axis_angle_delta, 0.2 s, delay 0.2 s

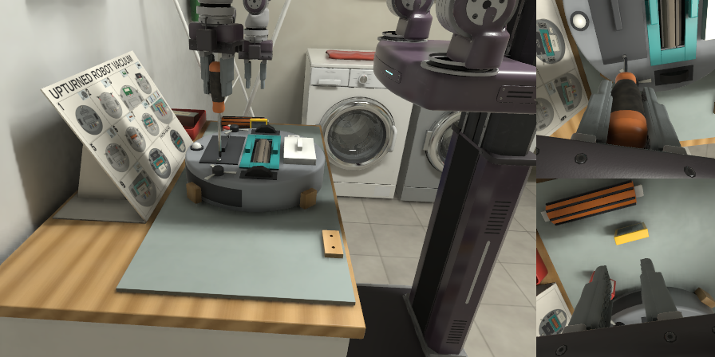R 460 -213 170, 0 0 -100, -100 1 0, 32. L 512 149 244, 0 0 -100, -94 35 0, 30. Base. Camera 386 914 436, 2 -89 -46, -100 -4 3

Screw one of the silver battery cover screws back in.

right position: 0.0 0.0 0.0; rotation: 0.51 0.11 0.85 0.1
left position: 0.2 0.0 0.0; rotation: 0.00 0.00 1.00 54.7; gripper: 2.1
base: 0.0 0.0 0.0
